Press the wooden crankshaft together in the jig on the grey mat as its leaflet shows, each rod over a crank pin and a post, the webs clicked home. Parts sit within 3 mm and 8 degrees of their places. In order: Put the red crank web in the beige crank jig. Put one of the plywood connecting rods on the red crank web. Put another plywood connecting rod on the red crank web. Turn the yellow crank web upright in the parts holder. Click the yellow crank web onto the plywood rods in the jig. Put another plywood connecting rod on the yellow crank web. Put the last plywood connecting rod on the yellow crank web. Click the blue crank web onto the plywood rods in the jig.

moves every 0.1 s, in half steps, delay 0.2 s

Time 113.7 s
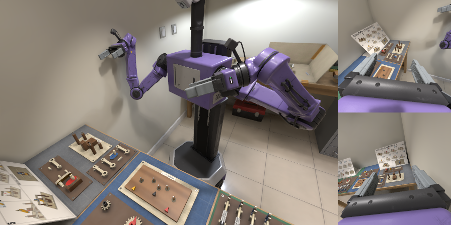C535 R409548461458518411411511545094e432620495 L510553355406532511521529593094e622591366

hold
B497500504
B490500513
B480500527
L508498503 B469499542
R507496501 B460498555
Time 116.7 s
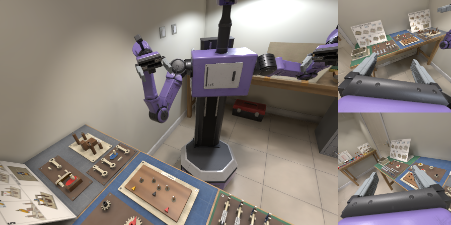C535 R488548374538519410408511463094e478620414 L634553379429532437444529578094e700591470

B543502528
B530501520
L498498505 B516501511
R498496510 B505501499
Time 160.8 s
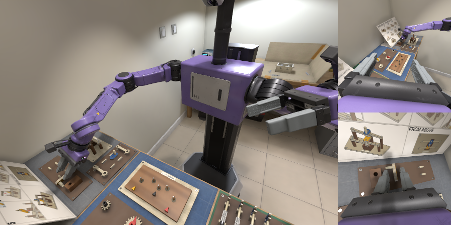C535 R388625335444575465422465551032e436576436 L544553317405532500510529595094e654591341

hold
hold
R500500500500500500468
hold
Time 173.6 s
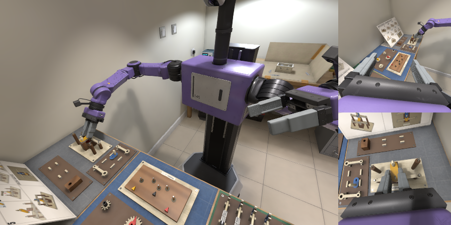C535 R393617380468575442412500548021e437576491 L544553317405532500510529595094e654591341

R500494500
hold
hold
hold
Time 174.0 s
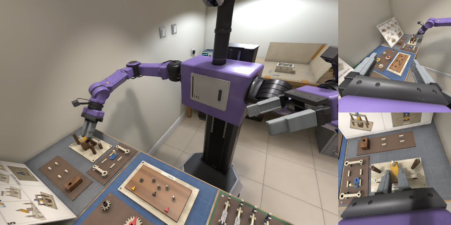C535 R393617380468575442412500548021e437576491 L544553317405532500510529595094e654591341

R500502500
R500506500500500500512
hold
hold
hold
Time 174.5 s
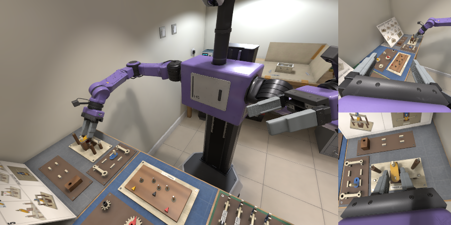C535 R393617380468575442412500548033e437576491 L544553317405532500510529595094e654591341

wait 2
R500484500
R504468498500496500500
R523454492498478501500
R544454485496454502487
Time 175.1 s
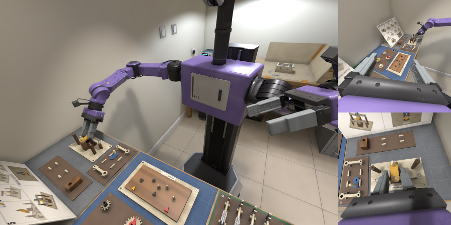C535 R393616380468575442412500548033e437576491 L544553317405532500510529595094e654591341

R564466480495432502500
R573480476492420501500
R580494478491414500500e499510492
R582502477490412498500e493518479
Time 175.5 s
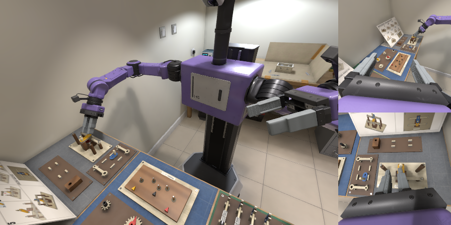C535 R400610377483574435403499525020e437575492 L544553317405532500510529595094e654591341

R582506479490412498500e487520466
R581510481492412497500e484518455
R582514483492412497500e482516445
R581518486493412494500e481514432
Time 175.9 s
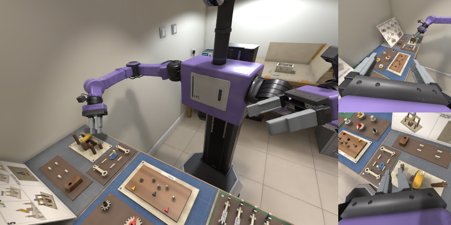C535 R413610374516571432403500477020e436577488 L544553317405532500510529595094e654591341

R580524488493412494500
R577528490495416494500
R563532494495430494500
R546534495496448495500
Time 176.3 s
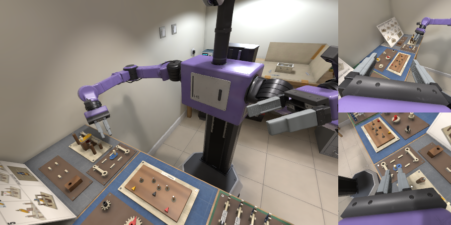C535 R426613371549568445425500433020e433580477 L544553317405532500510529595094e654591341

R525524498
R513514499500486500500
R504504500500496500500
hold
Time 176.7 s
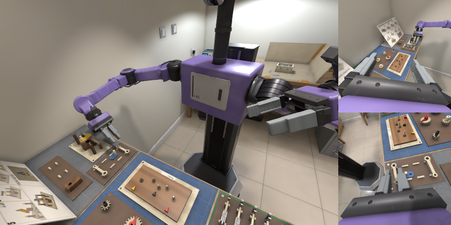C535 R433618370564565460447500415020e432581469 L544553316405532500510529595094e654591341

hold
R509520496
R518538492500498500500
R523550488
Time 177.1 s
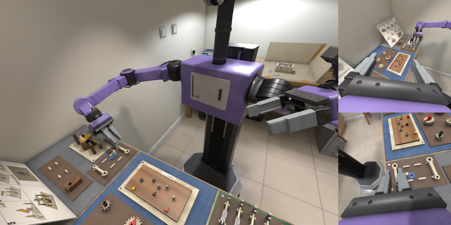C535 R434618370564565461448500415020e432581469 L544553317405532500510529595094e654591341

R523546488
R517536490
R515526493
R507514497
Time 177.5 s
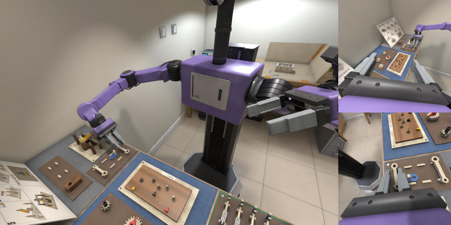C535 R437626368565565461449500414020e432584468 L544553316405532500510529595094e654591341

hold
hold
R500502500500500500480
hold
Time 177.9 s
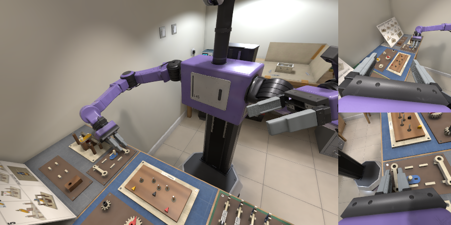C535 R438628368565565461449500414020e432585468 L544553317405532500510529595094e654591341

hold
hold
hold
hold
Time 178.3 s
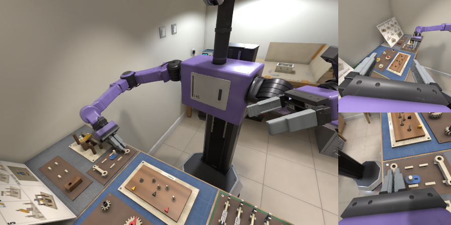C535 R438628368565565461449500414008e432585468 L544553317405532500510529595094e654591341

R500488500
R497474499500502500500
R492444497500516500500
R482422493500534500500
R472416491500558500500
R462424488500576500500
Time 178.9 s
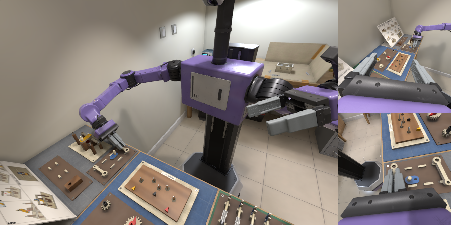C535 R437623368563566459445500416008e432582470 L544553316405532500510529595094e654591341

R458440488500586500500
R453452488498590501500
R452462491497590499500
R450470492497590499500
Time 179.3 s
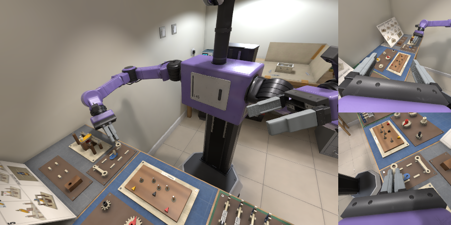C535 R432611366541566437416500445008e434579482 L544553317405532500510529595094e654591341

R449474494500590500500e511490535
R450476496500592500500
R449480499500592500500
R450480501498592501500
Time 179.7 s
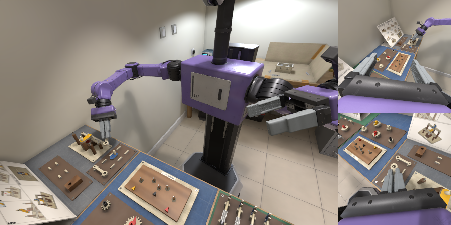C535 R423606365506566425400500492008e436576488 L544553317405532500510529595094e654591341

R449484503500592500500
R450484505498592501500
R449488508500594500500
R451490509499594503500e479492418
